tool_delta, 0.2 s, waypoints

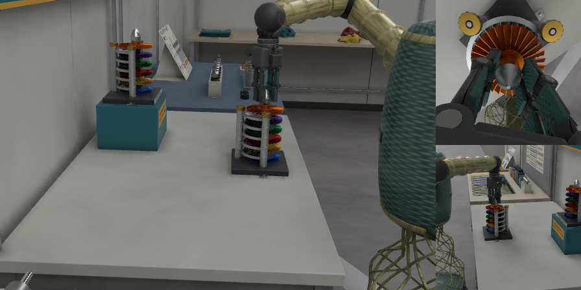R 155 357 1641, 1 100 0, 85 -1 52, 31. Base. Camera 579, 1 30 95, 100 -3 0

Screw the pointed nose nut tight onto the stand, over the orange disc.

R500499502500501552469 B500500499
